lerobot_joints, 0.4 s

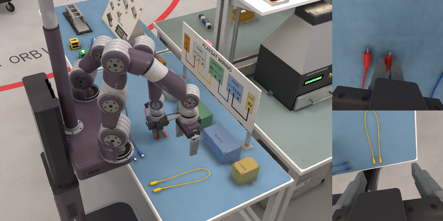R joints 29 2 -5 133 0 51 -29, 290 -317 316, 0 0 -100, 0 -100 0, 94. L joints -30 38 36 102 -1 4 -65, 334 32 12, 0 0 -100, -99 11 0, 13. Torso joints 793. Base. Camera -221 -1150 1349, 34 66 -67, 90 -44 1
{"right_j1.pos": 29.1, "right_j2.pos": 2.1, "right_j3.pos": -5.4, "right_j4.pos": 132.8, "right_j5.pos": 0.0, "right_j6.pos": 50.5, "right_j7.pos": -29.0, "right_grip.pos": 100, "left_j1.pos": -29.8, "left_j2.pos": 38.0, "left_j3.pos": 35.5, "left_j4.pos": 102.3, "left_j5.pos": -1.4, "left_j6.pos": 4.0, "left_j7.pos": -65.0, "left_grip.pos": 13, "t1.pos": 793.4, "forward.pos": 0.0, "left.pos": 0.0, "turn_left.pos": 0.0}

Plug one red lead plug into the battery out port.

{"right_j1.pos": 29.1, "right_j2.pos": 2.1, "right_j3.pos": -5.4, "right_j4.pos": 132.8, "right_j5.pos": 0.0, "right_j6.pos": 50.5, "right_j7.pos": -29.0, "right_grip.pos": 100, "left_j1.pos": -29.7, "left_j2.pos": 37.4, "left_j3.pos": 35.5, "left_j4.pos": 102.8, "left_j5.pos": -1.4, "left_j6.pos": 4.1, "left_j7.pos": -65.1, "left_grip.pos": 0, "t1.pos": 793.4, "forward.pos": 0.2, "left.pos": 0.1, "turn_left.pos": 0.0}
